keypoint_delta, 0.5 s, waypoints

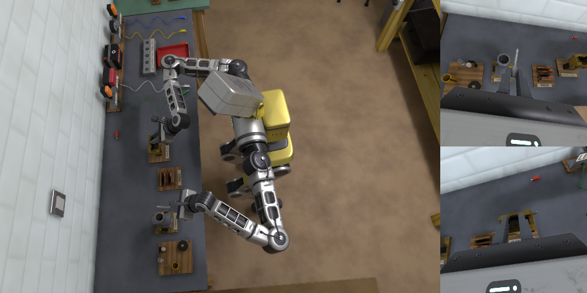R -420 1353 624, -75 66 -6, -8 0 100, 21. L -304 1301 294, -73 68 7, 10 0 100, 13. Base. Camera 1505, -8 92 39, 100 9 0

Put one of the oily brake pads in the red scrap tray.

R498443563504507523507507481 L500500500499499488502500512 B500500500
